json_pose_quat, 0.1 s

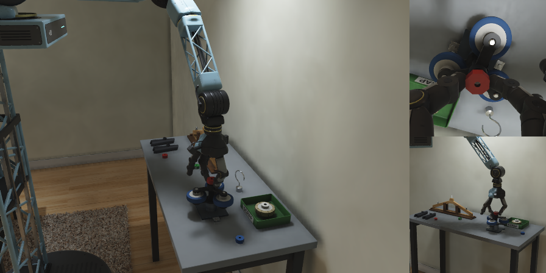R 673 -195 131, 0 0 -100, -44 90 0, 27, tips 0 -27 176, 30 95 176, 0 24 178, -30 94 177. Camera 448 -1281 743, 17 91 -38, 98 -18 1
{"arm": {"position": [0.673, -0.195, 0.131], "rotation": [0.000, 0.226, -0.974, -0.001], "gripper": 0.027, "thumb": [0.000, -0.027, 0.176], "index": [0.030, 0.095, 0.176], "middle": [0.000, 0.024, 0.178], "ring": [-0.030, 0.094, 0.177]}}

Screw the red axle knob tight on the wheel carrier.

{"arm": {"position": [0.672, -0.195, 0.132], "rotation": [0.000, 0.232, -0.973, 0.000], "gripper": 0.012, "thumb": [0.000, -0.016, 0.172], "middle": [0.000, 0.008, 0.172]}}
